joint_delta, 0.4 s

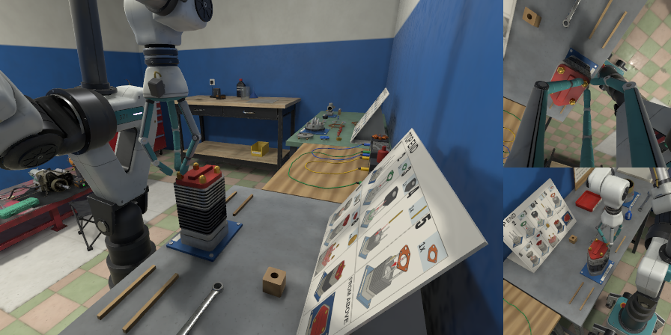R joints 142 35 -101 131 -51 80 87, 263 -49 197, 0 0 -100, -100 -2 0, 17, tips 0 -15 200, 13 7 199, -13 8 200. Torso joints 259. Camera 611 -452 392, -37 86 -36, 92 39 -2

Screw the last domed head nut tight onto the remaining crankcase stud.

R416491583490464554114501t500500500i500500500m500500500
